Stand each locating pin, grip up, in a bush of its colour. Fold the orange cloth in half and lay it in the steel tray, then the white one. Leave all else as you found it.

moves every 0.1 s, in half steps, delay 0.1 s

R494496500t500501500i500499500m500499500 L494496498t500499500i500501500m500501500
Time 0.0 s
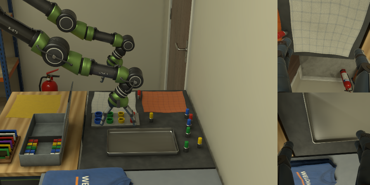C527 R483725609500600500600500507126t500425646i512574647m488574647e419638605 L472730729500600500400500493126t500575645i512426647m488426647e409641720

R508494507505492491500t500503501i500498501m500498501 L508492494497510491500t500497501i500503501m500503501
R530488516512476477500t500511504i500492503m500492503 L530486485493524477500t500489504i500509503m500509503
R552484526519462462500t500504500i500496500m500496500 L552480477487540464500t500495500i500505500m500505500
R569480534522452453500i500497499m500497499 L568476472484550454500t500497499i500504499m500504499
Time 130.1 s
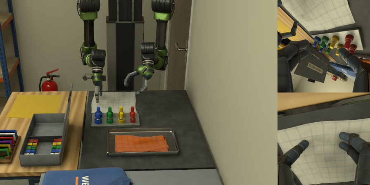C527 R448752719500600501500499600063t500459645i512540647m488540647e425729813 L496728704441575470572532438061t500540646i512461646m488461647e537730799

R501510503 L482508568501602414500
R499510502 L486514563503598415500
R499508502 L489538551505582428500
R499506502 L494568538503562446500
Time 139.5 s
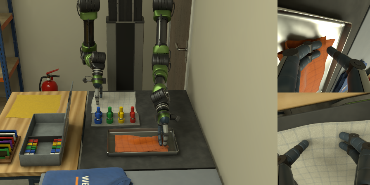C527 R448755719500600501500499600063t500459645i512540647m488540647e425729815 L537754613503583445516445418010t500515645i512488646m488486646e536706744

hold
L499502502
Li500496501
Li500495502
hold
Lm500499501
Li500494503
hold
Lm500498500
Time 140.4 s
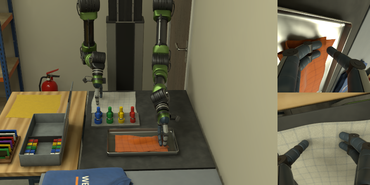C527 R448755719500600501500499600063t500459645i512540647m488540647e425729815 L537754613503583445516445418010t500515645i512488646m488486647e536706744

L500504500i500494502
L500504494i500493502
L499504489
L498502487
L497502484i500492503
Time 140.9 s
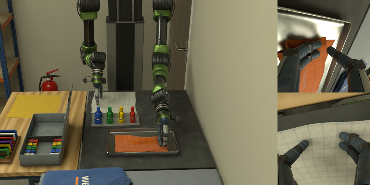C527 R448755720500600501500499600063t500459645i512540647m488540647e425729815 L537754611504583445516445418011t500515645i512488646m488486646e536704741

L497502484m500499501
L497502489
Lm500500501
L498504499i500492502
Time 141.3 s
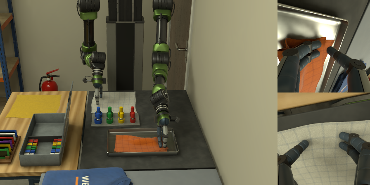C527 R448755719500600501500499600063t500459645i512540647m488540647e425729814 L536754608504583445516445418012t500515645i512487647m488485647e536701739

hold
hold
hold
Lm500500499
L501502509
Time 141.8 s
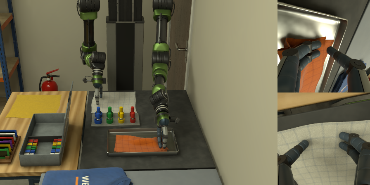C527 R448755720500600501500499600063t500459645i512540647m488540647e425729815 L536754608504583445516445418011t500515645i512487646m488486647e536701738

L499502516
L499502523
L498502525
L499502521i500491503
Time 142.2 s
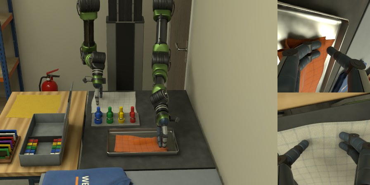C527 R448755719500600501500499600063t500459645i512540647m488540647e425729815 L536754610503583445516445418011t500515645i512487646m488486646e536704742

hold
hold
hold
L501490504
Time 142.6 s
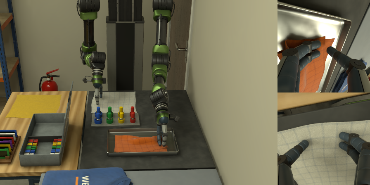C527 R448755719500600501500499600063t500459645i512540647m488540647e425729815 L536754612503583445516445418011t500515645i512486647m488486646e536705743

L500474506t500502500i500490502m500498500
L499452515
L498432527t500505500i500492500m500496500
L495414549500502500500i500501498m500496500
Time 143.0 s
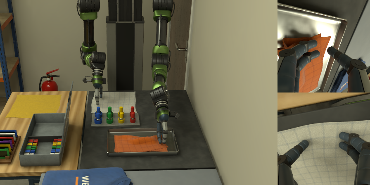C527 R448755719500600501500499600063t500459645i512540647m488540647e425729815 L536748614503583445516445418019t500517645i512476649m488484646e536708746

L488402570502502501500t500505500m500495500
L476416593508502501500t500504500i500502498m500496500
L462438610515504501500t500505500i500499499m500495500
L454462622519504500500t500504500i500497500m500496500
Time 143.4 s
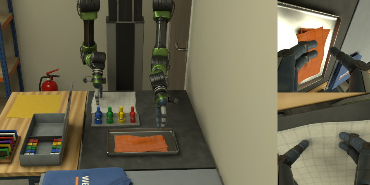C527 R448755719500600501500499600063t500459645i512540647m488540647e425729815 L532733628503585448515448416027t500522645i512478646m488479646e535715756

L448476626521506501500t500504500i500496500m500495500
L447484630521504499500t500504500i500496500m500496500
L445486629521504499500t500504500i500496500m500496500
L445486629521504499500t500504500i500496500m500496500
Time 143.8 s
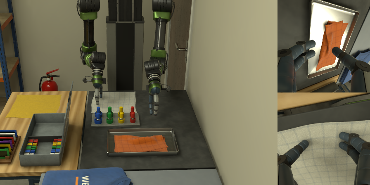C527 R448755719500600501500499600063t500459645i512540647m488540647e425729815 L523730650502591458513458410036t500527645i512474646m488474646e533721767

L445486629523504501500t500504500i500496500m500496500
L447488630523504501500t500505500i500495500m500495500
L447490630523504501500
L447496630523504499500t500504500i500495500m500495500
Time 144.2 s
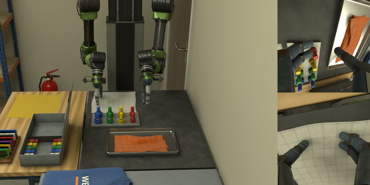C527 R448755719500600501500499600063t500459645i512540647m488540647e425729814 L515728669501595467511467406045t500532645i512469646m488470646e532724775

L447502630523506499500t500504500i500496500m500496500
L447512628525506500500t500504500i500496500m500496500
L447520628525506500500t500504500i500496500m500496500
L448528626527504501500t500504500i500496500m500496500
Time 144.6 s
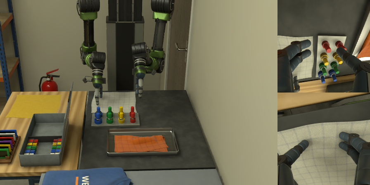C527 R448755719500600501500499600063t500459645i512540647m488540647e425729814 L505730694500598482507482402055t500537645i512465646m488465646e531728786

L451536625527504501500t500504500i500496500m500496500
L453548617527504501500i500497500m500496500
L459564606525506500500t500502500
L467582582519504500500
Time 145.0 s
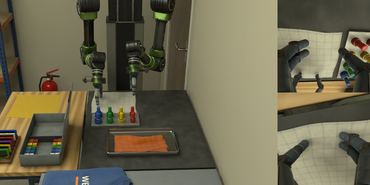C527 R448755719500600501500499600063t500459645i512540647m488540647e425729814 L498736712500600495504495400062t500540645i512461646m488461646e532729794

L478594554i500499500
L488590530
L496576513
L500548506
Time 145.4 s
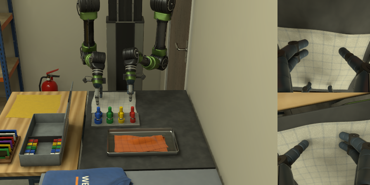C527 R448755719500600501500499600063t500459645i512540647m488540647e425729814 L494751721500600501503501400063t500541645i512460646m488460646e537730803

L501524503
hold
hold
hold
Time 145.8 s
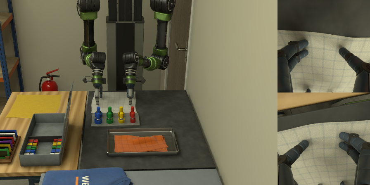C527 R448755719500600501500499600063t500459645i512540647m488540647e425729814 L494755721500600501503501400063t500541645i512460646m488460646e539730805

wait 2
R501500503 L499500502
R501504503 L499504502
R499508502 L499508502
R499510502 L501510503
R499510502 L501510503
R501510503 L501510504
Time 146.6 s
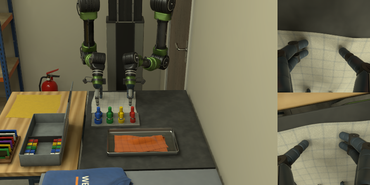C527 R448757719500600501500499600063t500459645i512540647m488540647e425729815 L494757721500600501503501400063t500541645i512460646m488460646e539730806

R499510502502500501500t500499500
Ri500501500
R499508502 Li500499501
hold
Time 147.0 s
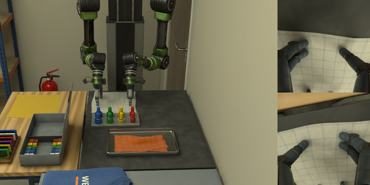C527 R448757719500600501500499600063t500459645i512540646m488540647e425729814 L494757721500600500503500400063t500541645i512461646m488460646e539730806

hold
Rm500501500 Lt500500501i500498501m500499501
Ri500501501
hold
Rt500499501
hold
Rt500504500i500496500m500496500 Lt500496500i500503501m500504500
Rt500512500i500488500m500488500 L501508503t500488500i500512500m500512500
Rt500505500i500495500m500495500 Lt500495500i500505500m500505500
Rt500500499i500499500m500495500 Lt500501500i500501500m500505500
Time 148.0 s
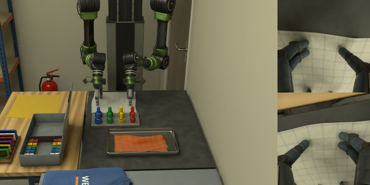C527 R448757720500600501500499600058t500462646i512538647m488535647e425729814 L494756722500600501503501400058t500539646i512462647m488465647e539730806

R500508500t500498500i500501500m500495500 Li500499500m500506500
L500508500
hold
Rm500495500 Lm500506500
R500508500 Lt500488498i500509499m500509498
Lt500476494i500518496m500519495
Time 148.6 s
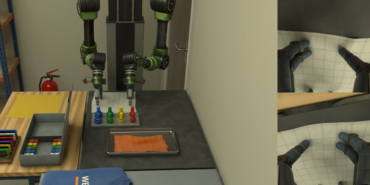C527 R448757720500600501500499600057t500462645i512538647m488533647e425729814 L494756722500600501503501400057t500540646i512463647m488467647e539730806

Rt500505499i500496499m500496499 Lt500466490i500526494m500527492
Rt500518497i500487498m500486497 Lt500471490i500526494m500524493
Rt500529492i500478496m500477494 Lt500480492i500522494m500518494
Rt500532489i500476494m500474492 L500502500t500488497i500516496m500514497
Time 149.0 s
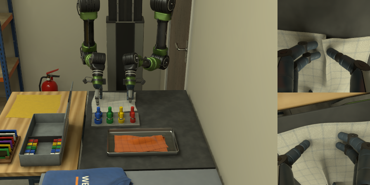C527 R448757720500600501500499600052t500464645i512534646m488532646e425729814 L494757722500600501503501400005t500510638i512484642m488491641e539730806

Rt500526490i500478494m500478493 L501504503t500490498i500512497m500512497
R499504502t500516494i500481495m500484495 L501508503t500489497i500512497m500513496
R499502502t500509498i500487497m500488498 L501510503t500488495i500513495m500515494
R502504501t500508499i500490498m500488498 Lt500487494i500514495m500516494
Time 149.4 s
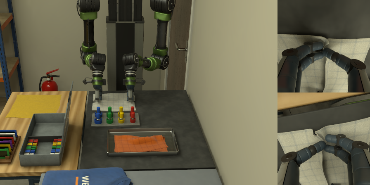C527 R448758720500600501500499600000t500496635i512510640m488507640e425729815 L494757721500600501503501400000t500506638i512491643m488494642e539730806

R502506501t500509497i500490497m500487496 Lt500486494i500514494
R500508500t500511496i500488496m500486495 L501508503i500514494m500516493
Rt500512495m500486494 Lt500485493i500515494
Ri500488496m500485494 Lm500517493
Rt500513494i500487495 Lm500517492
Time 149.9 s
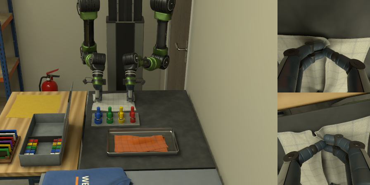C527 R448757720500600501500499600000t500496638i512508642m488505643e425729815 L494757721499600500503500400000t500507639i512493643m488495644e539730806

R500508500i500486495m500484493 Lt500484492
Rt500514493i500486494 L502510501i500515493
Rm500484492
Ri500486494m500483492
Lm500517492
L504510501503500499500t500484492
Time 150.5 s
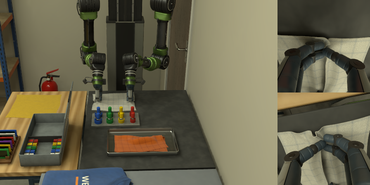C527 R448757720500600501500499600000t500496639i512508643m488505644e425729815 L494757721499600500503500400000t500506640i512493644m488496644e539730806

Rt500515492i500485493
Lm500517491
Lt500483492
R500506500 L504506501i500515492
R500494500 L504494501m500518491
R500484500 L501484503t500483491i500516492
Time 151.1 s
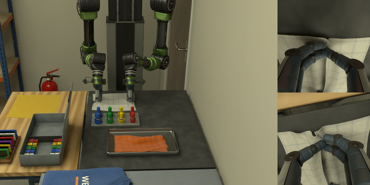C527 R448757720500600501500499600000t500496639i512507643m488504644e425729814 L494757721500600501503501400000t500505640i512493644m488496644e539730806

R500472500m500483491 L501474503
R499466502t500516491m500483491 L501466503i500516492m500517491
R499464502i500486493 L501464503t500486492i500516492m500515492
R499470504 L499470502m500515492
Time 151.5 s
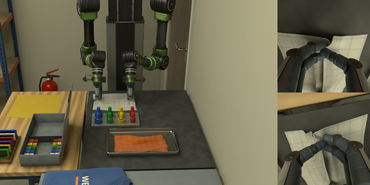C527 R448753719500600501500499600000t500497639i512507643m488504644e425729813 L494753721500600501503501400000t500501638i512497642m488500643e538730805

Ri500485493m500482491 L499482502m500515492
hold
Lt500486493
Rt500516491
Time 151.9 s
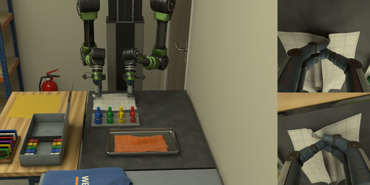C527 R448750719500600501500499600000t500497640i512506644m488503645e426729811 L494750721500600501503501400000t500501639i512498642m488501643e537730803

Rm500482490 Li500513494
Lt500486492i500514493m500516491
hold
Rt500517491 L500500500t500486492
L502500501i500514493
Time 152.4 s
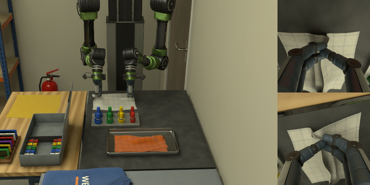C527 R448750720500600501500499600000t500497640i512506644m488503645e426729812 L494750722500600501503501400000t500501639i512498643m488501643e537730803

Ri500484493 Lt500508506i500498503m500499503
Rt500517490i500484492m500481490 Lt500507506m500495503
Li500498502
Ri500484491m500480489 Lt500501503i500500501
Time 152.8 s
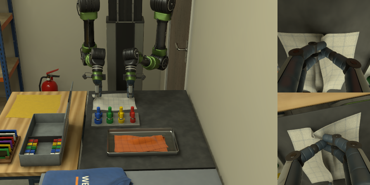C527 R448750720500600502500498600000t500497640i512506644m488504645e426729812 L494750721500600501503501400000t500504643i512496646m488498646e537730803

Lt500502501i500501500m500501499
Ri500483491 Li500502499
Lt500504500i500499499m500499499
Lt500511501i500489500m500489500
L499498510t500518502i500483501m500480501
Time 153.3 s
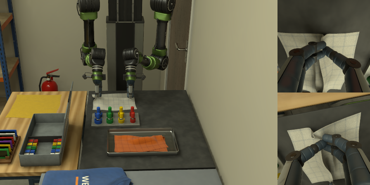C527 R448750720500600502500498600000t500497640i512506644m488504645e426729812 L494750721500600501503501400000t500507644i512496646m488496646e537730803

L496500520t500517501i500481501m500480501
L495506522
L497518516
L498526508
